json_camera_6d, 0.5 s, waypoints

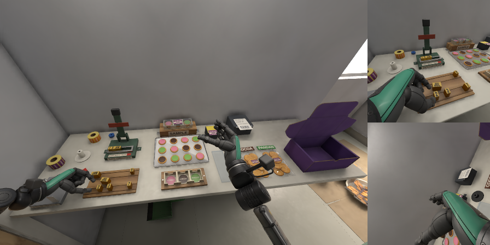R 93 25 481, -75 -54 38, 63 -41 66, 96, tips 15 -12 123, 21 106 124, 4 106 125, -13 107 122, -28 104 102. L -369 245 545, 59 57 57, 14 63 -77, 12, tips 15 -28 124, 16 -66 125, 7 -43 74, -10 -40 66, -21 -39 59. Base. Camera 596, 1 -78 -63
{"right": {"position": [0.093, 0.025, 0.481], "rotation": [0.195, -0.736, -0.648, 0.627, -0.415, 0.659], "gripper": 0.096, "thumb": [0.015, -0.012, 0.123], "index": [0.021, 0.106, 0.124], "middle": [0.004, 0.106, 0.125], "ring": [-0.013, 0.107, 0.122], "little": [-0.028, 0.104, 0.102]}, "left": {"position": [-0.369, 0.245, 0.545], "rotation": [0.798, -0.528, -0.290, 0.138, 0.629, -0.765], "gripper": 0.012, "thumb": [0.015, -0.028, 0.124], "index": [0.016, -0.066, 0.125], "middle": [0.007, -0.043, 0.074], "ring": [-0.010, -0.040, 0.066], "little": [-0.021, -0.039, 0.059]}, "base": [0.000, 0.000, 0.000]}

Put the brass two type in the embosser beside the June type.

{"right": {"position": [0.093, 0.025, 0.481], "rotation": [0.195, -0.736, -0.648, 0.627, -0.415, 0.660], "gripper": 0.096, "thumb": [0.015, -0.012, 0.123], "index": [0.021, 0.106, 0.124], "middle": [0.004, 0.106, 0.125], "ring": [-0.013, 0.107, 0.122], "little": [-0.028, 0.104, 0.102]}, "left": {"position": [-0.357, 0.263, 0.561], "rotation": [0.798, -0.525, -0.295, 0.130, 0.629, -0.766], "gripper": 0.011, "thumb": [0.015, -0.029, 0.124], "index": [0.015, -0.065, 0.125], "middle": [0.006, -0.044, 0.074], "ring": [-0.010, -0.040, 0.066], "little": [-0.021, -0.039, 0.059]}, "base": [0.000, 0.000, 0.000]}
